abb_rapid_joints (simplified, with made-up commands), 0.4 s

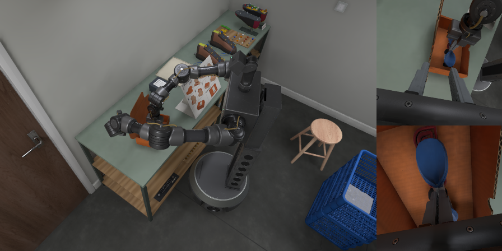R joints 87 -12 -112 56 -64 11 74, 561 71 45, 1 12 -99, -100 4 0, 2. L joints 107 29 -125 59 -46 62 -130, 653 236 250, -10 -64 -76, -99 4 10, 36. Torso joints 744. Base. Camera 195 1020 1443, 8 -59 -80, -97 -22 6
T_ROB_R: MoveAbsJ [87.0,-12.4,-111.6,56.1,-64.1,10.8,73.9], v10, fine, tool0;
T_ROB_R: g_MoveTo 1.7;
T_ROB_L: MoveAbsJ [106.8,29.0,-124.6,59.0,-46.3,61.6,-130.2], v10, fine, tool0;
T_ROB_L: g_MoveTo 36.3;
Set_torso [743.8];
Set_base [0.0,0.0,0.0];

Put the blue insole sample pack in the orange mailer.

T_ROB_R: MoveAbsJ [86.7,-12.4,-111.7,55.9,-64.0,10.7,73.7], v10, fine, tool0;
T_ROB_R: g_MoveTo 44.5;
Set_base [0.1,0.0,0.0];
